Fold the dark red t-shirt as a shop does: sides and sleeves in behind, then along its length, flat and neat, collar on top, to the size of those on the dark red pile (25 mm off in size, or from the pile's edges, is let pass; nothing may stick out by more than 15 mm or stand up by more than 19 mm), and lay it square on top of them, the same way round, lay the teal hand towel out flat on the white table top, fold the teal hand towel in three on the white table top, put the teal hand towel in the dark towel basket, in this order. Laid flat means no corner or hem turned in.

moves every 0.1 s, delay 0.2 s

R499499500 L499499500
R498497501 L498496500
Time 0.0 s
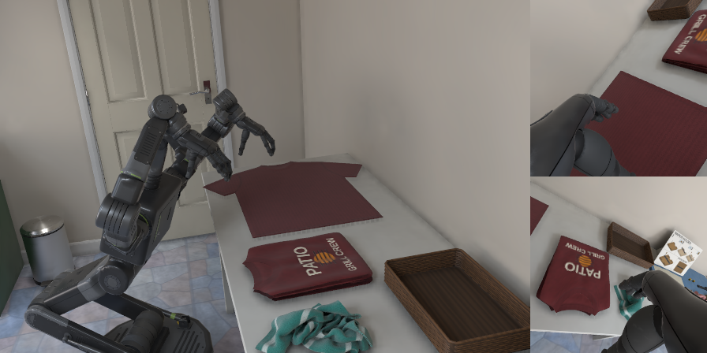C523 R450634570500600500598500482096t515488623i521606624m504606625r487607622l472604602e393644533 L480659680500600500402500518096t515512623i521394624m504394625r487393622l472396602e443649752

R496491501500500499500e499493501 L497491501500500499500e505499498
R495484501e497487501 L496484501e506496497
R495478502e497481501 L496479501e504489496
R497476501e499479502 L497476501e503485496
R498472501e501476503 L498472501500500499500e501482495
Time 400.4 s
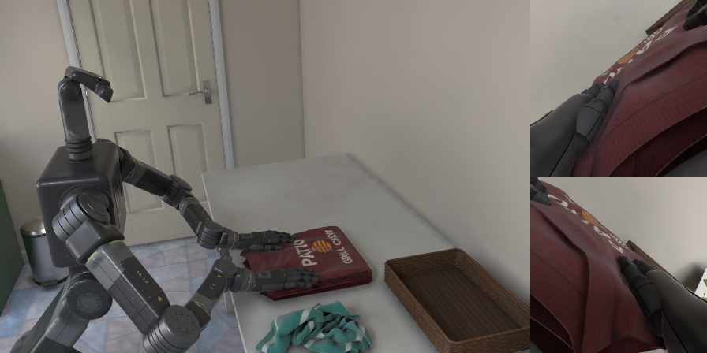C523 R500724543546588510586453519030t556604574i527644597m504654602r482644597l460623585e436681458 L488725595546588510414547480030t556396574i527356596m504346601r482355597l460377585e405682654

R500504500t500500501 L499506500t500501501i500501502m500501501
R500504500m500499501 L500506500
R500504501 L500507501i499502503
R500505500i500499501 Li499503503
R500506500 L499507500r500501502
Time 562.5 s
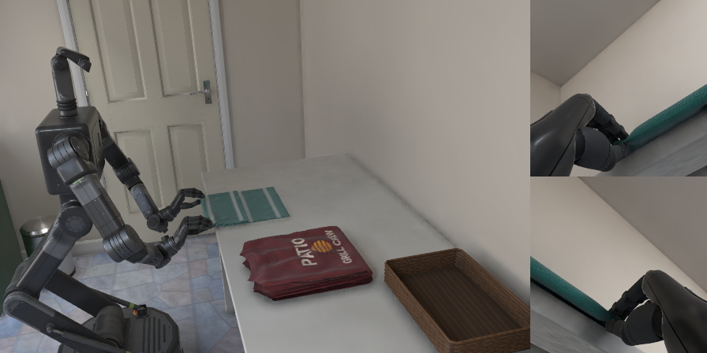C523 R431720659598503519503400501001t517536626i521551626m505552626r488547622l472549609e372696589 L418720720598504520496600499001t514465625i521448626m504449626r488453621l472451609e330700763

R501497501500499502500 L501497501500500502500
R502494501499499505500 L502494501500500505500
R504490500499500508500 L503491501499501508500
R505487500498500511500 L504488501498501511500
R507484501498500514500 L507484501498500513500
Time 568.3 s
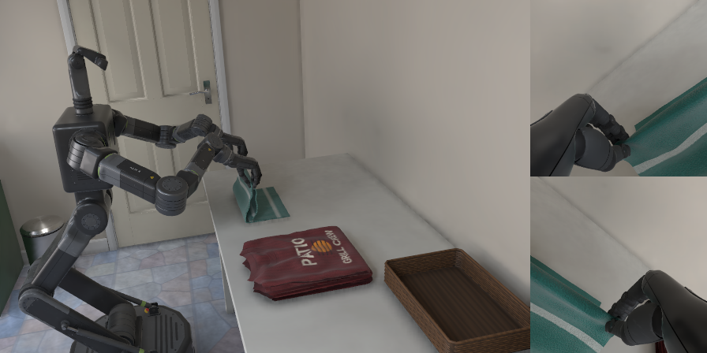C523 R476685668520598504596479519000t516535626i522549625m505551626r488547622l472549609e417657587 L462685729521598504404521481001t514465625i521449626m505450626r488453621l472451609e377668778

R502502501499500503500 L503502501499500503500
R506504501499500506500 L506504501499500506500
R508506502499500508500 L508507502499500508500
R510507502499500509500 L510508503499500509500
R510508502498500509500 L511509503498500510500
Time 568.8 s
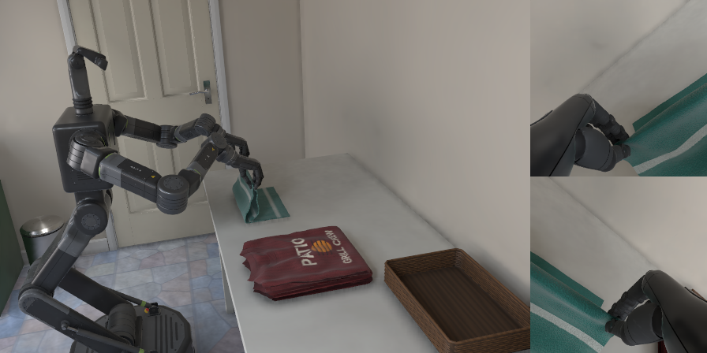C523 R477687668514599503597486519000t516535626i522549625m505551626r488547622l472549609e417656589 L464686729515599503403515481001t514465625i521449626m505450626r488453621l472451609e378668777

R511509502498500510500 L511509502498500510500
R511510502498500510500 L511510503498500510500
R511510501499501508500 L511510503499500508500
R511510501499501506500 L511510502499500506500
R510510502499500504500 L511510502499500504500
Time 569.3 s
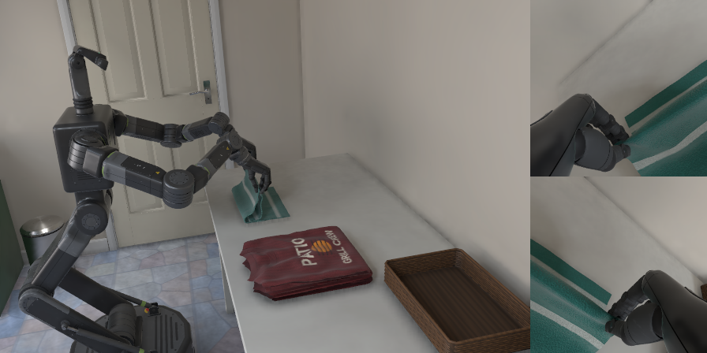C523 R483692670497600499598504520000t516535626i522549625m505551626r488547622l472549609e421655596 L470692731497600499402497481001t514465625i521449626m505450626r488453621l472451609e384665772

R510510502499500503500 L511510502499500503500
R510511502499500503500 L510511502500500503500
R511510502500500503500 L510510502500500503500
R511510502500500503500 L510510502500500503500
R511510501499500503500 L510510502500500503500
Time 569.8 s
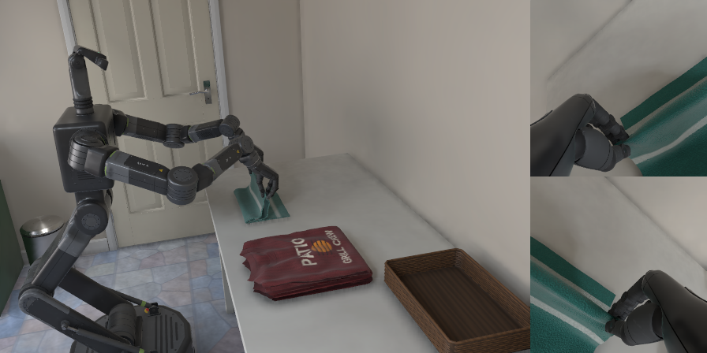C523 R488698671489599498598511519000t516535626i522549625m505551626r488547622l472549609e422655603 L475698732489599498402489481001t514465625i521450626m505450626r488453621l472451609e388664767

R510510502499500503500 L510510501499500503500
R510510502500500502500 L510511502499500503500
R510510502500500502500 L510511502500500502500
R510510501499500502500 L510510502500500502500
R509509501499500502500 L510508502500500502500
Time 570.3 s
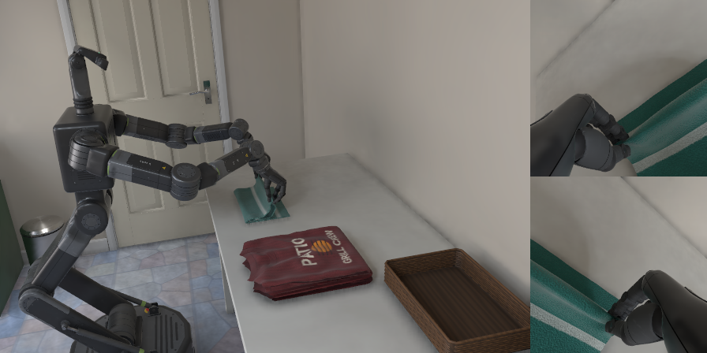C523 R494704672483599497597517519000t516535626i522549625m505551626r488547622l472549609e423655610 L481704733483599497403483481001t514465625i521450626m505450626r488453621l472451609e392663761

R508508502500500502500 L508507501499500502500
R505505501 L505505501
R503503500500500501500 L503504501500500501500
R501501500
hold
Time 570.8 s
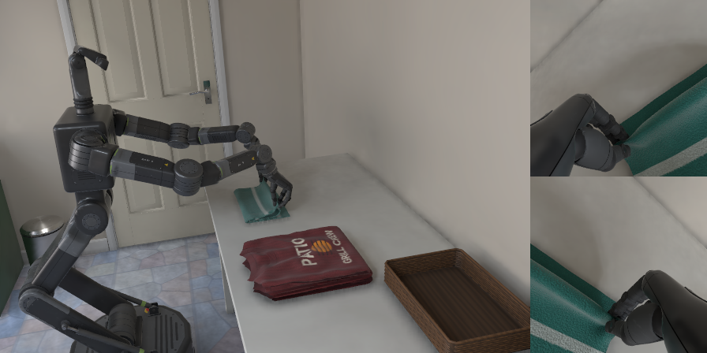C523 R499709673480598496596520519000t516535626i522549625m505551626r488547622l472549609e424655618 L486709734480598496404479482001t514465625i521450626m505450626r488453621l472451609e396660755

hold
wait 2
R500498500 L500498500
R501497500 L502496500
R502495500 L503495500
R503494500 L504495500
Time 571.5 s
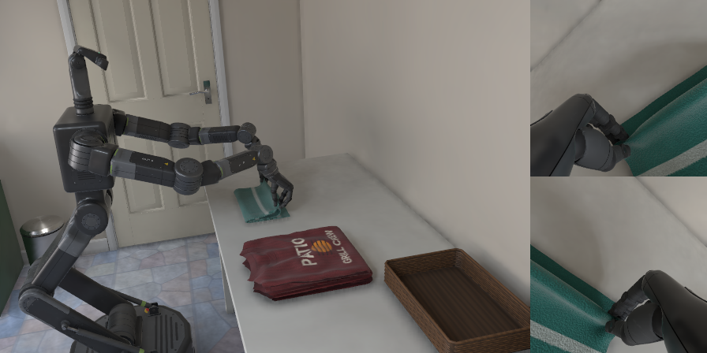C523 R499709673479598496596521519000t516535626i522549625m505551626r488547622l472549609e424654620 L486709734480598496404479481001t514465625i521450626m505450626r488453621l472451609e396660754

R504494501500500499500 L504496501
R505496501 L505496501
R505499500 L504498501
R504500500 L504500501
R502503501 L503503501
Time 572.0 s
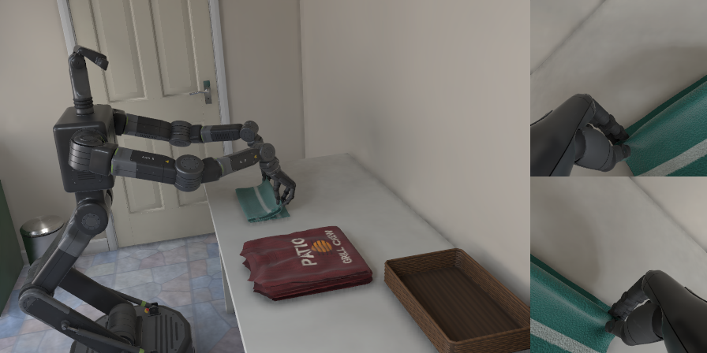C523 R502708673480598496596520519000t516535626i522549625m505551626r488547622l472549609e425652623 L489708735479598496404479482001t514465625i521450626m505450626r488453621l472451609e399657750

R502505501 L503504500
R502506500 L502506500
R501506500 L501506501500499499500
R500505500 L500505501
R500504500 L499504500
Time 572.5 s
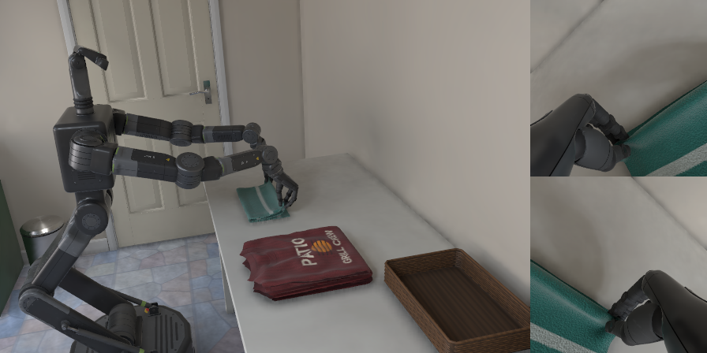C523 R504711674480598496596520519000t516535626i522549625m505551626r488547622l472549609e424652627 L491711735480598496404479481001t514465625i521450626m505450626r488453621l472451609e400656747

hold
hold
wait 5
R498498499
hold
hold
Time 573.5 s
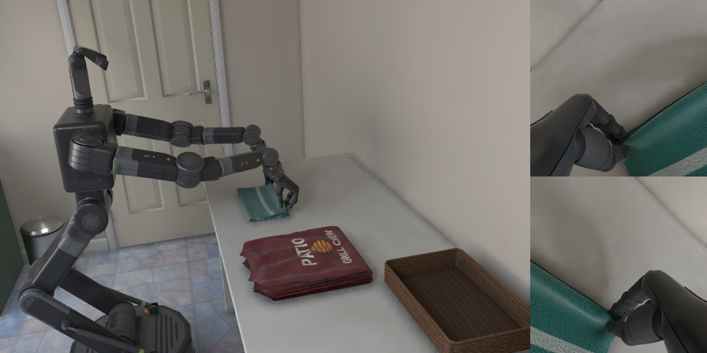C523 R505712674480598496596520519000t516535626i522549625m505551626r488547622l472549609e424652628 L492712735480598496404480481001t514465625i521450626m505450626r488453621l472451609e400656747

hold
R498500500500500498500t502534485i497484493m499492496r499502500l500502501 L499499500500500499500t504469487i499516493m500507496r500497501l500498500
R499501500500500497500t500516493i499499498m499503498r500507500l498508502 L499499500501501497500t502485494i500502498m499496499r500493500l499490501
R500501500500500494500t499496498i500515501m499513500r499517501l499517501 L500500501502501494500t501504499i501487501m499484500r499482502l499478501
R503499500501500492500t499488499i499518501m500519501r500518500l501520500 L503499501502500492500t501512499i502483500m499479501r500482500l501479500
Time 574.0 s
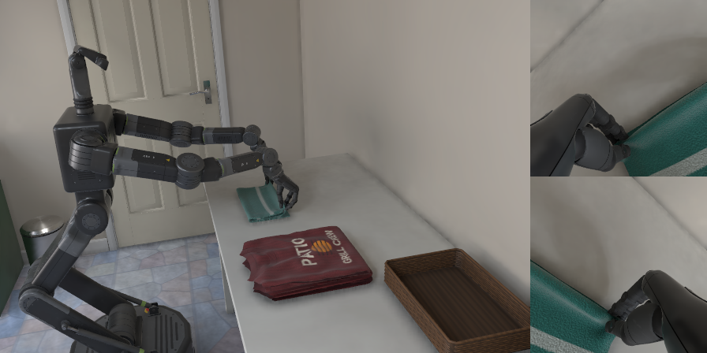C523 R505713674482598496597518519001t516535626i523551626m504552625r487549622l472552610e424653627 L492712735482598496404482481002t514465625i519448626m505449625r488451622l472449610e399657748

R506498501502500491500t499485500i498518499m500517500 L506498501501500491500t501515500i501482499m500483500
R509498502502500490500i499511499m500509500r501508499l501508499 L509498501501500490500i500489498m500493499r501492499l501494499
R510498502502500489500t500496500i500504499m500502499r500506500e499502494 L510498502502500489500t500504500i500496499m500499499r500495499
R510496502502500488500m500499500r500504500 L510497502502500489500t500500501m500501500
R509490501502500490500t500501500i500499500 L509492502502500490500t500499500i500501501r500498500
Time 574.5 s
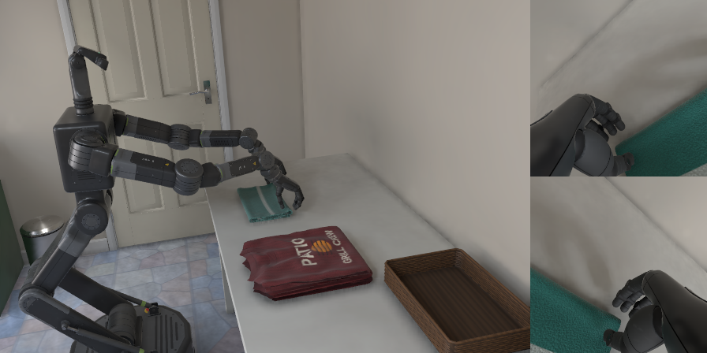C523 R509713675497600499598503519034t515522624i521571625m504571625r488568622l472572610e423656623 L496712736497600499402496481034t515478624i521429625m504429625r488432622l472428610e397661751

R506486501502500492500 L507486501501500491500
R503483501501500494500 L503482501501500494500e499496508
R500483500500500496500 L499483500501500496500
R495484499500500499500 L495483499500500499500
R490484498500500502500 L491485498499500502500
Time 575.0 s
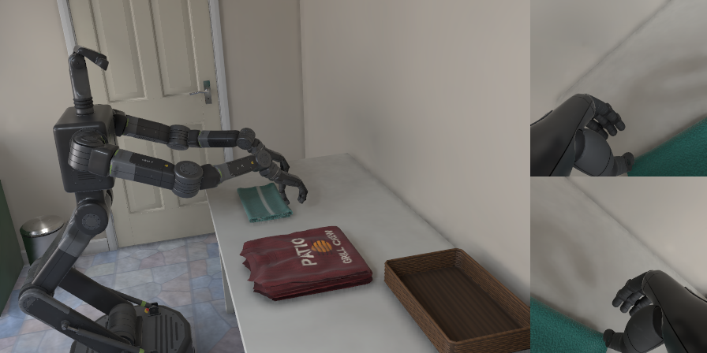C523 R513707675512599502597488519032t515523624i521571625m504570625r487571622l472572609e423656618 L500707737511599503402511481033t515477624i521430626m504429625r488429622l472427609e395662754

R486486497500500503500 L488485498499500503500
R484486497500500503500 L485487497500500503500
R481489496499500503500 L482489497500500503500
R480490497499500503500 L481490496500500503500
R481492496499500503500 L482491497499500503500
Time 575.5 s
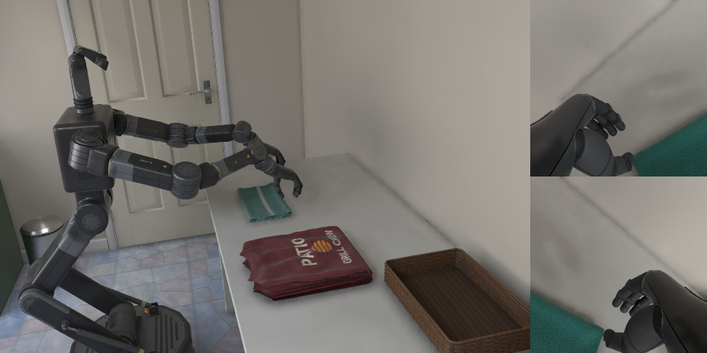C523 R506700674508600501598492519032t515523624i521571625m504570625r487571622l472573609e424655611 L494700735508600502402508481033t515477624i521430626m504429625r488429622l472427609e393662760

R482493497500500503500 L483493497
R483495497500500502500 L483495498500500502500
R482496497 L482497497
R482497497e498499488 L483497497
R482498497500500501500 L482497497499500501500
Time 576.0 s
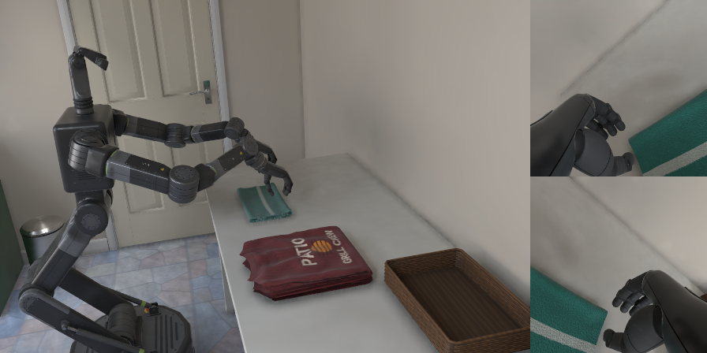C523 R497697672505600500598495519032t515523624i521571625m504570625r487571622l472573609e422656604 L485697734504600501402505481033t515477624i521430626m504429625r488429622l472427609e390663765

R482497497 L482497497
R481498497500500502500 L481498497500500502500
R483498497 L482498497e495500508
R485499497 L485498497
R488499498 L488499498
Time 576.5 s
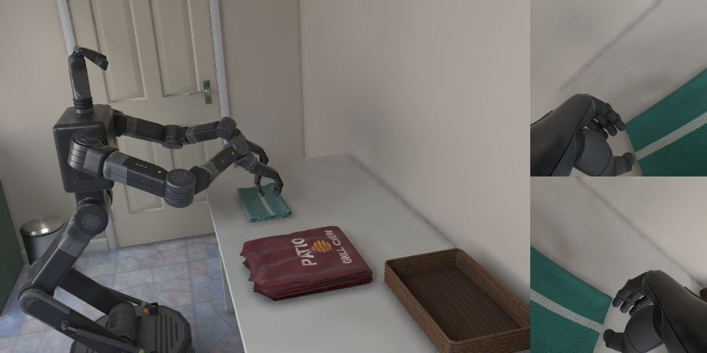C523 R488696670503600501598497519032t515523624i521571625m504570625r487571622l472573609e421656598 L476696732503600501402503481033t515477624i521430626m504429625r488429622l472427609e386665769

R491499499 L491499499
L495499500
hold
R499499500
hold
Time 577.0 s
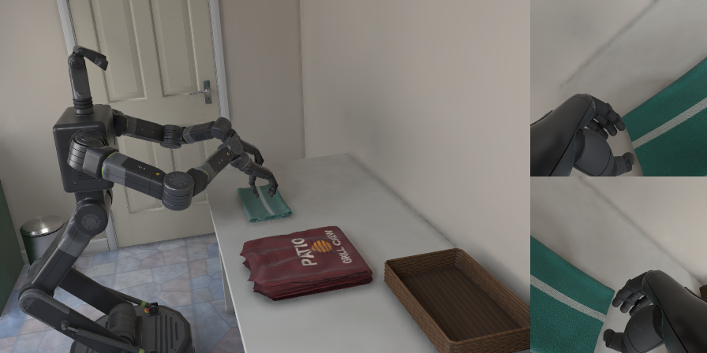C523 R485696670503600500598497519032t515523624i521571625m504570625r487571622l472573609e420657596 L472696731502600501402503481033t515477624i521430626m504429625r488429622l472427609e384666771

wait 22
R500502500 L500502499
R500505501 L501506499
R501510503 L501511498
R502514504 L502514498
R502518504 L503518498
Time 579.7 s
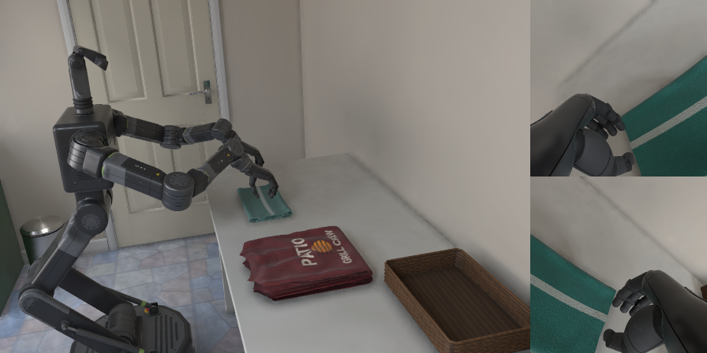C523 R485698670503600500598497519032t515523624i521571625m504570625r487571622l472573609e420657596 L473698731502600501402502481033t515477624i521430626m504429625r488429622l472427609e384667771

R502520505 L504520498
R503521505 L504521497499500500500
R503521505500500500500 L505521497
R503518504 L504519498
R502516504 L503516498
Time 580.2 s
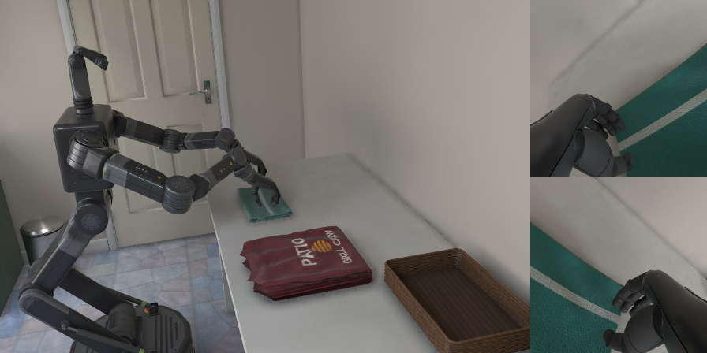C523 R487709672503600500598497519032t515523624i521571625m504570625r487571622l472573609e419662599 L475708730502600500402502481033t515477624i521430626m504429625r488429622l472427609e384670768

R501512503 L502512498
R500508502 L501508499
R500503500 L500504500
hold
hold
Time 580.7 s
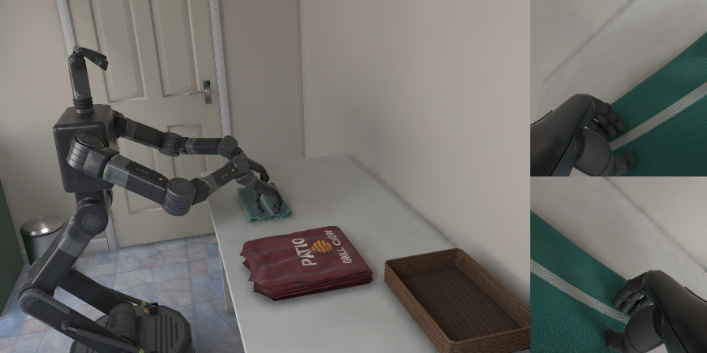C523 R488716674502600500598498519032t515523624i521571625m504570625r487571622l472573609e418665603 L477716729502600500402502481033t515477624i521430626m504429625r488429622l472427609e384673765

hold
hold
hold
R500499500
Re502496501 L500499500
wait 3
R499499500
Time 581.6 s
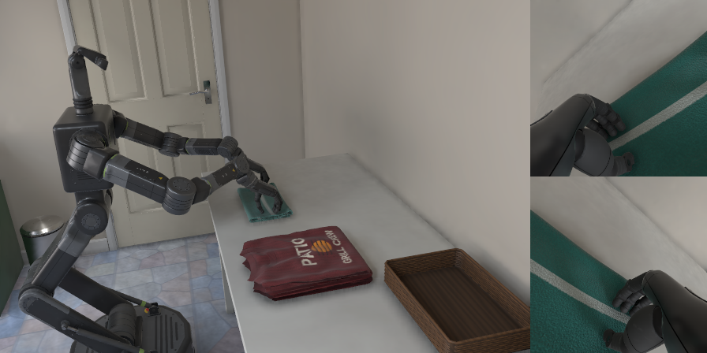C523 R488716674503600500598497519032t515523624i521571625m504570625r487571622l472573609e419664603 L477716729502600500402502481033t515477624i521430626m504429625r488429622l472427609e384673765

L499500499
R499500500 L499501499
L499501500
L499501500
R499500500 L499501500
L499502500
hold
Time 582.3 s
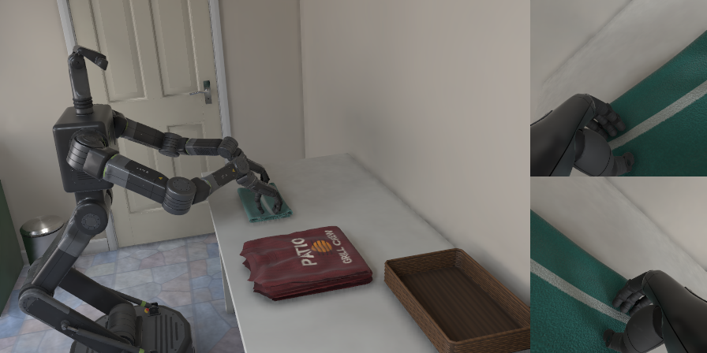C523 R488716674503600500598497519032t515523624i521570625m504570625r487571622l472573609e419664603 L477717729502600500402502481033t515477624i521430626m504429625r488429622l472427609e383673764

R500500500
Lt500499501
R499500500 L499501500
Rt500501500
hold
Rm500501500
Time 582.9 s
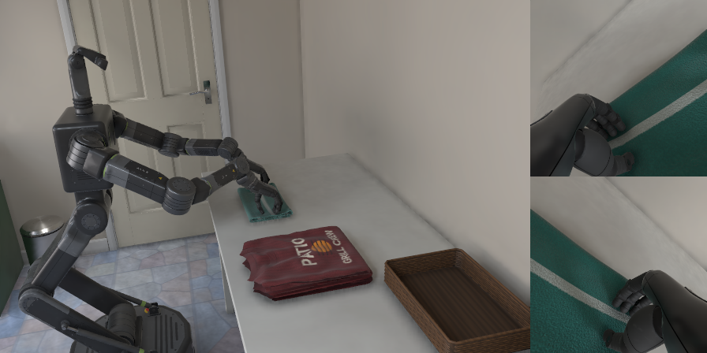C523 R488717674503600500598497519032t515523624i521570625m504570625r487571622l472573609e419664603 L477717729502600500402502481032t515477625i521430625m504430625r488429622l472427609e383673764

hold
Lt500500499
hold
R498500500 L498501500
R496500499 L496501499
R493500499 L492501499m500501500
R490500498t501500499 L489501498i500500499
R487500498i500499500 L486501498
R485500498t501498500 L484501498t499502500
R484500497m501499501 L482501498
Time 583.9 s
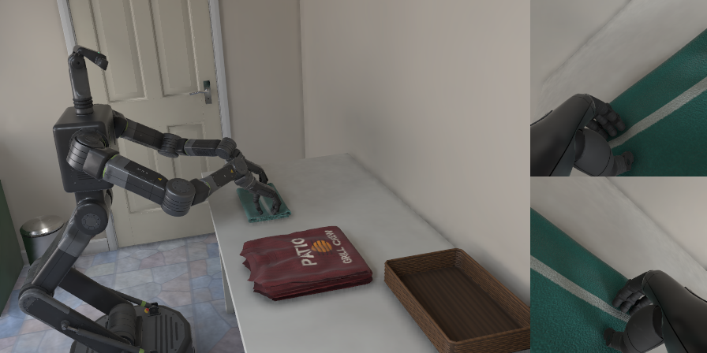C523 R486717674503600500598497519031t515525624i521571625m504571625r487571622l472573609e418665601 L475717728503600500402503481031t515475624i521429625m504430625r488429622l472427609e382674765

R484500497t500500501i500498500m500499500r500496500l500496500 L482501498t500501500i500498500r500502500l500502500
R483500498500499501500t500506499i500496499m500498499r500495500l500495500 L482501498t501496500i500501500m500501500r500505500l500505500
R483500497m500498499r500495500 L482501497t501492499i500503500m500502499
R483500497t500503500r500497500l501497500 L482501498t501491498i500505499m500503499
R484500497t499499500i500499500r500498500 L482502498t500494499i500504500r500502500l501502500
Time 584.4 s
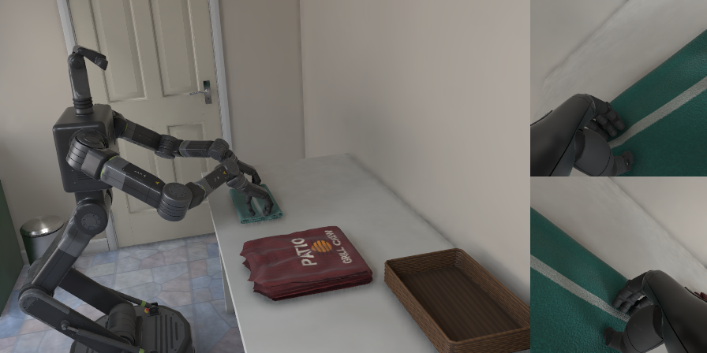C523 R478717672503600500598497519028t516526624i521569625m504570625r487568622l472569609e416667597 L467717727503600500402503481031t515475624i521428625m504430625r488431622l472429609e378677769

R484500497t499497501i500500501 L483501498t500499500i500502500m500502500r500502500
R483500498r500499500l500499500 L483501498t500503501i500500501
R483500498r500499500 L482501498t500504501r500502500l500502500
R484500497l500499500 L482501497
R484501497r500499500l500499500 L482501497t500504501
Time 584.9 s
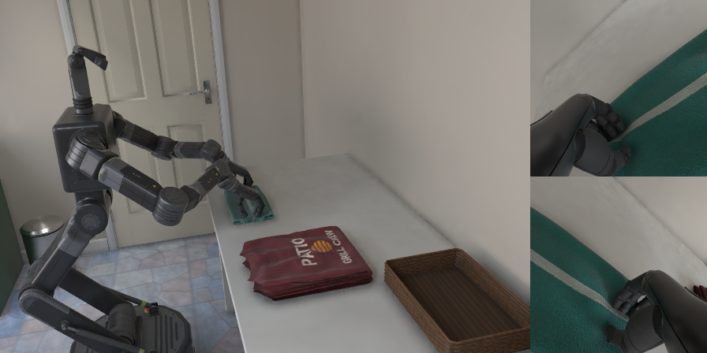C523 R470717671502600500598498520026t515528624i521568625m504569625r487564622l473566609e413668592 L459717726503600500402503481021t516468623i521431625m504432625r488435622l473433609e373679772

R484501497r500499500 L482502498r500501500
R483500497 L482502498m500501501
R483500497t500498501 L482502497t500503501
R483501498 L482502497
R484501498 L482502498r500501500l500501500
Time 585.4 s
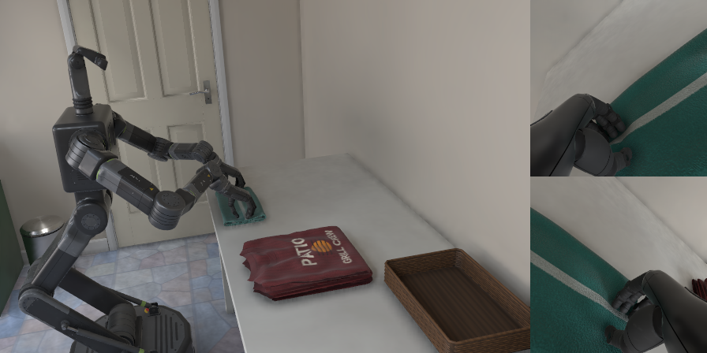C523 R462717669502600500598498520026t515528624i521568626m504569625r487563622l472565609e411670588 L451717724503600500402503481024t516470623i521431625m504432625r488436622l473434609e369681774

R484500497t500499500i500499500m500498501r500499500l500499500 L482502498r500502500
R483500497 L481502498
R483501497m500498500 L481502498501499500500
R483501498t500499500r500499500l500499500 L482502498
R484500498i500499500 L483502497
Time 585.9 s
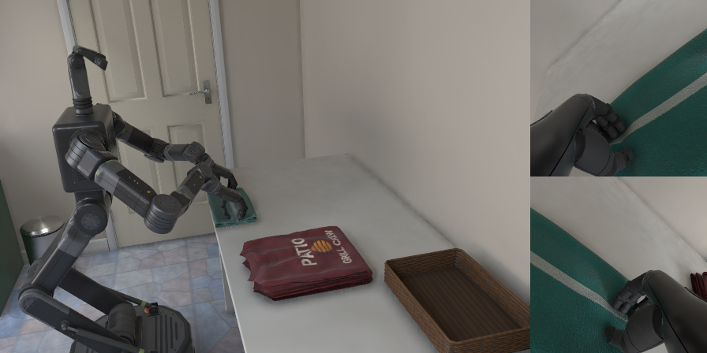C523 R454717667502600500598498520025t515528624i521567626m504569626r487562622l472564609e408671585 L443717723503600500402503481024t515471624i521431625m504433625r488437622l472435609e364683776

R485500498 L484502498500500501500
R488501498m500499500 L487502498
R491501499 L490502499
R495501499 L493501499
hold
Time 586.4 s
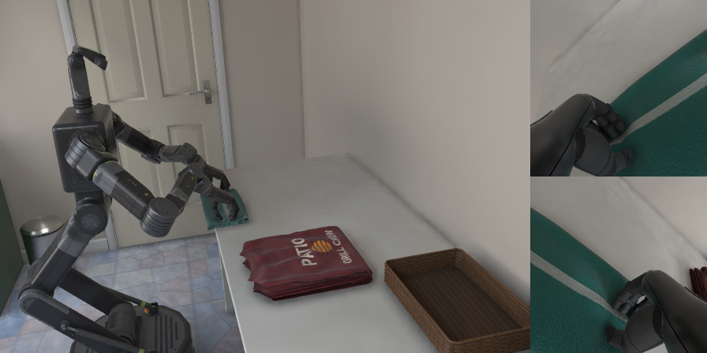C523 R447717666502600500598498520025t515528624i521567626m504568625r487562622l472563609e406672583 L436717721504600501402504480024t515471624i521431625m504432626r488437622l472435609e361684777

hold
L498502501
hold
R499498500 L498499500
R499493500500500499500 L498494500500500500500
R498486499500500498500 L498487500500500499500
R498479499501500496500 L498480500500500497500
